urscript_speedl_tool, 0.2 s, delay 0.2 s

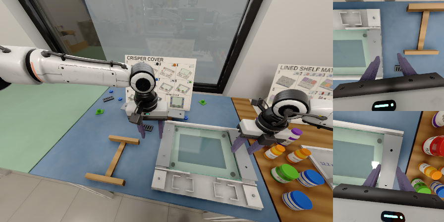R 316 448 215, 0 100 0, 99 0 -16, 53. L -60 399 258, 0 100 0, -100 0 2, 61. Base. Camera 496, 0 71 71, 100 0 0

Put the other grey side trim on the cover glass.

speedl(in_tool([0.003, 0.000, 0.026, 0.00, 0.00, 0.00]), a=5) # right
rq_move(169) # right
speedl(in_tool([0.000, 0.000, 0.000, 0.00, 0.00, 0.00]), a=5) # left
rq_move(133) # left
set_base([0.000, 0.000, 0.00])
